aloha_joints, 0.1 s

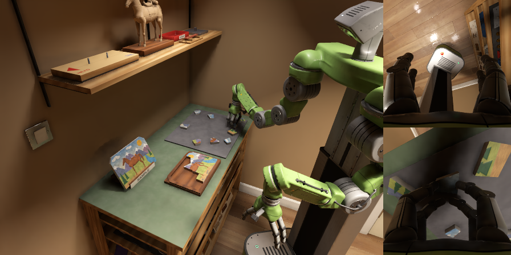R joints 79 19 22 65 134 131 18, 182 -696 839, 4 -4 -100, 82 58 1, 31, tips 19 -22 146, 18 24 147, -18 10 143, -18 -11 143. L joints -4 -47 75 89 108 161 -129, 356 180 908, 0 0 -100, 49 -87 0, 126, tips 18 74 147, 18 -74 147, -18 -74 147, -18 74 147. Torso joints 711. Base. Camera 715 683 1680, -14 -84 -52, -99 16 1
[-0.063, -0.820, 1.311, 1.559, 1.890, 2.810, -2.243, 1.00, 0.018, 0.074, 0.147, 0.018, -0.074, 0.147, -0.018, -0.074, 0.147, -0.018, 0.074, 0.147, 1.383, 0.332, 0.391, 1.143, 2.336, 2.291, 0.318, 0.24, 0.019, -0.022, 0.146, 0.018, 0.024, 0.147, -0.018, 0.010, 0.143, -0.018, -0.011, 0.143, 0.711, 0.000, 0.000, 0.000]

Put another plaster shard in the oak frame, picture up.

[-0.063, -0.821, 1.313, 1.559, 1.890, 2.810, -2.244, 1.00, 0.018, 0.074, 0.147, 0.018, -0.074, 0.147, -0.018, -0.074, 0.147, -0.018, 0.074, 0.147, 1.383, 0.328, 0.401, 1.147, 2.325, 2.304, 0.308, 0.12, 0.019, -0.010, 0.142, 0.018, 0.005, 0.140, -0.018, 0.006, 0.141, -0.018, -0.006, 0.141, 0.711, 0.000, 0.000, 0.000]
